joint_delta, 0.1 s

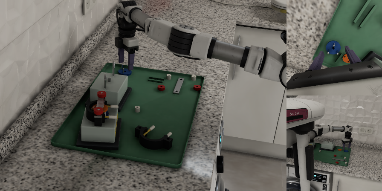R joints -11 97 99 56 79 87 85, 879 -193 949, 0 1 -100, -77 64 1, 68. Torso joints 662. Base. Camera 255 1425 1762, 28 -83 -48, -94 -34 5

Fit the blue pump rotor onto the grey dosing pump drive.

R500483505497507483502500
